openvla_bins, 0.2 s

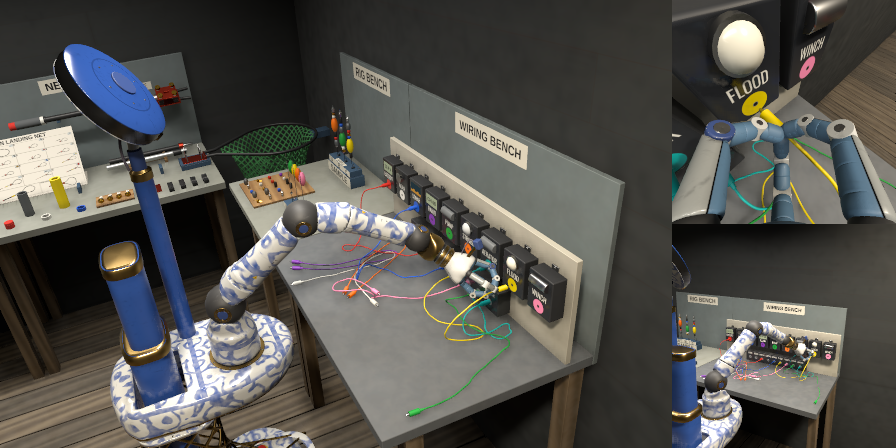R 426 179 1539, 82 56 -10, -55 73 -41, 1, tips 0 -9 129, 8 1 134, -8 1 134. Base. Camera 1930, -10 -87 -49

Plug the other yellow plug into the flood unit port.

132 127 129 128 128 128 6 128 128 128 128 128 128 128 128 128 128 128 128
